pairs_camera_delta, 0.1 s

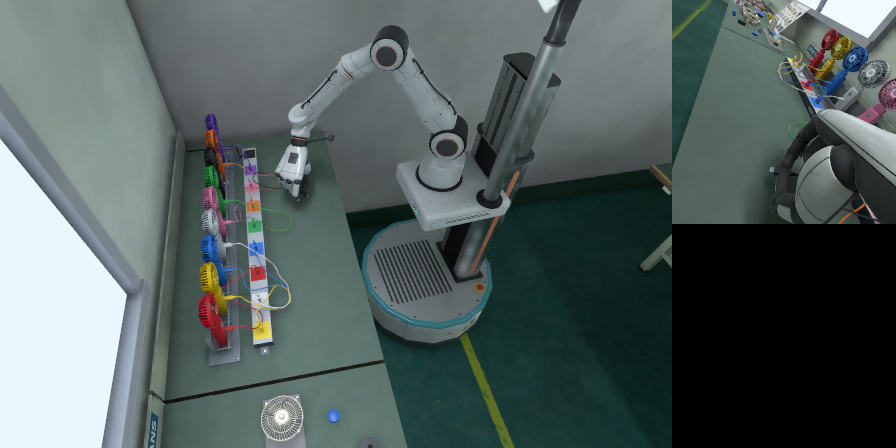R -129 -107 1543, 7 70 71, -36 69 -63, 0, tips 24 52 154, 26 80 156, 9 64 89, -14 60 80, -31 59 73. Base. Camera 1137, -1 -64 -77

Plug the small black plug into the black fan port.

position x=-6 y=-19 z=-18 rotation rx=+0.0 ry=-0.8 rz=+1.3 grip=+1 thumb thumb_x=+2 thumb_y=+14 thumb_z=-6 index index_x=+2 index_y=-14 index_z=-7 middle middle_x=+0 middle_y=+0 middle_z=+0 ring ring_x=+0 ring_y=+0 ring_z=+0 little little_x=+1 little_y=+0 little_z=+1 | base forward=+0 left=+0 turn_left=+0.0
